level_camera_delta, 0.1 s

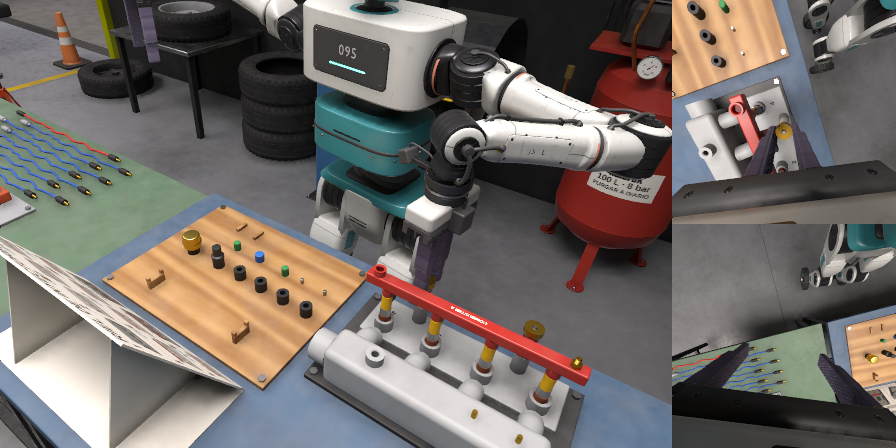R -442 343 1142, 0 100 0, 54 0 -84, 128. L 174 535 578, 0 100 0, 71 0 71, 29. Base. Camera 651, 2 60 80, 100 -4 0

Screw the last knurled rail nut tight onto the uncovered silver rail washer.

R500500500 L499500500500555500471 B500500500
